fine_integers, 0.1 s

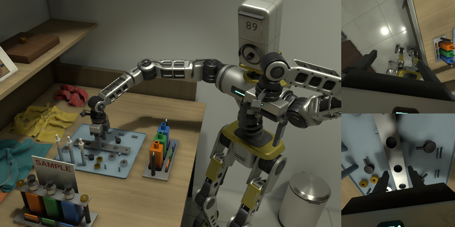R 512 -462 47, -1 0 -100, -80 -59 1, 52. L 370 236 443, 0 0 -100, 0 -100 0, 110. Base. Camera 1058 590 977, -57 -61 -55, -74 67 4
51176,-46248,4685,27999,-14117,-47,5215,36969,23559,44304,31408,5,17,11000,0,0,0

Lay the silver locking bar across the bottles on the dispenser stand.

51182,-46242,4394,28010,-14101,-38,5215,36969,23560,44305,31409,5,18,11000,0,-5,-2
